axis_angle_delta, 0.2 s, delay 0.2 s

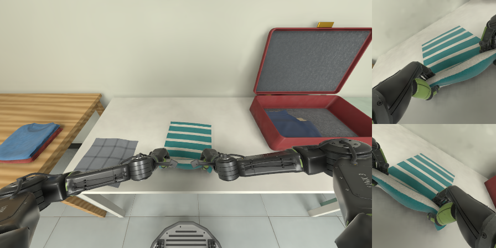R 407 -82 32, 2 20 -98, 100 -1 2, 16, tips 15 29 125, 22 61 126, 4 60 125, -12 59 122, -28 60 110. L 407 92 34, 3 -20 -98, -100 0 -3, 7, tips 16 -40 123, 21 -62 125, 4 -61 125, -13 -58 122, -27 -59 109. Base. Head 0 46. Camera 103 0 625, 69 0 -72, 0 -100 0

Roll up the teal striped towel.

right position: 0.0 -0.2 0.6; rotation: 0.00 1.00 0.00 15.5; gripper: 0.0; thumb: -0.1 0.8 -0.1; index: -0.1 -0.2 -0.1; middle: 0.0 -0.1 0.0; ring: 0.0 0.2 -0.1; little: 0.0 0.2 0.0
left position: 0.0 0.0 0.6; rotation: 0.03 1.00 -0.03 15.6; gripper: 0.0; thumb: 0.0 -1.0 -0.4; index: 0.0 0.9 -0.3; middle: 0.0 0.4 -0.1; ring: 0.0 0.2 0.0; little: 0.0 0.0 0.0
base: 0.0 0.0 0.0
head: 0.0 -0.1
